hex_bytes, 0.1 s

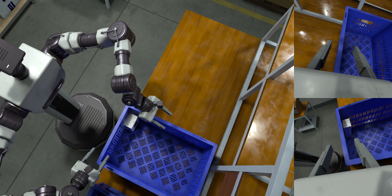R -216 1016 54, 38 56 73, 89 -1 -45, 64. L 88 1014 205, 70 63 -35, -45 0 -89, 64. Camera 1264, 0 95 30, 100 0 0

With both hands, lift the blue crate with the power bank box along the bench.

8007FB81581E7F87FE6277FF8018258077FA7FF627
